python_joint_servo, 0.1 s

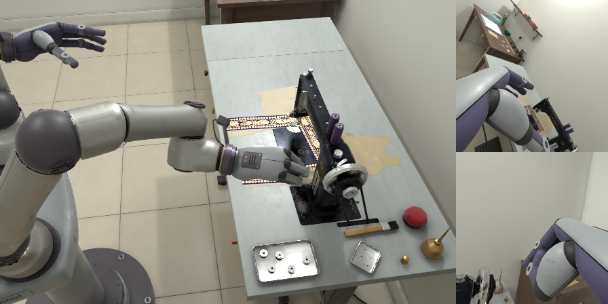R joints -8 26 102 50 -57 -29, 651 -342 1068, 77 -17 -62, 38 -65 66, 0, tips 24 48 89, 22 52 137, 5 36 99, -11 30 88. L joints -78 -9 130 98 -79 7, 296 60 1203, 78 -58 -21, -57 -81 12, 106, tips 17 12 136, 28 -115 137, 6 -116 138, -18 -116 134. Camera 305 -765 1736, 25 60 -76, 93 -37 1
right.servo_j([-0.147, 0.447, 1.784, 0.877, -0.997, -0.503])
right.gripper.move(0.000)
right.move_thumb(0.024, 0.048, 0.089)
right.move_index(0.022, 0.052, 0.137)
right.move_middle(0.005, 0.036, 0.099)
right.move_ring(-0.011, 0.030, 0.088)
left.servo_j([-1.367, -0.157, 2.262, 1.709, -1.376, 0.119])
left.gripper.move(0.106)
left.move_thumb(0.017, 0.012, 0.136)
left.move_index(0.028, -0.115, 0.137)
left.move_middle(0.006, -0.116, 0.138)
left.move_ring(-0.018, -0.116, 0.134)

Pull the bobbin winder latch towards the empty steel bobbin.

right.servo_j([-0.152, 0.525, 1.703, 0.834, -0.978, -0.632])
right.move_index(0.023, 0.053, 0.137)
left.servo_j([-1.366, -0.158, 2.263, 1.708, -1.375, 0.119])
